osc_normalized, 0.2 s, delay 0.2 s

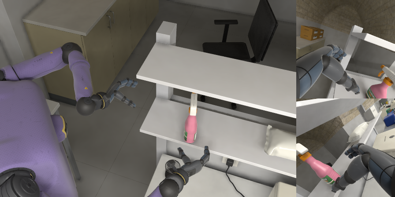R 645 -234 79, 43 89 -17, 90 -44 -1, 83, tips 17 -11 104, 26 92 107, 7 92 107. L 502 15 226, 84 -31 -45, -41 -90 -15, 83, tips 17 12 104, 26 -92 107, 7 -92 107. Camera 213 -823 1143, 27 63 -73, 91 -41 -2

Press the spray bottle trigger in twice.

[-0.009, -0.020, 0.006, 0.000, 0.000, 0.000, -1.00, 0.000, 0.000, 0.000, 0.000, 0.000, 0.000, 0.000, 0.000, 0.000, 0.000, 0.000, 0.000, 0.000, 0.000, 0.000, -1.00, 0.000, 0.000, 0.000, 0.000, 0.000, 0.000, 0.000, 0.000, 0.000]
